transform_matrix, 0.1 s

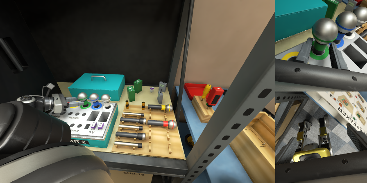R 281 -152 1166, 0 0 -100, 0 -100 0, 110. L 211 608 953, 91 -11 -41, -12 -99 0, 38. Base. Head 43 35. Camera 104 60 1345, 59 56 -58, 68 -73 0
right matrix: 1.000 0.001 0.003 0.281 0.001 -1.000 0.001 -0.152 0.003 -0.001 -1.000 1.166; gripper: 0.110
left matrix: 0.407 -0.118 0.906 0.211 -0.046 -0.993 -0.109 0.608 0.912 0.003 -0.410 0.953; gripper: 0.038
base: 0.000 0.000 0.000
head: 0.754 0.619

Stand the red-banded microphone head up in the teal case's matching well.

right matrix: 1.000 0.001 0.003 0.281 0.001 -1.000 0.001 -0.152 0.003 -0.001 -1.000 1.167
left matrix: 0.440 -0.127 0.889 0.189 -0.050 -0.992 -0.117 0.605 0.897 0.007 -0.443 0.983
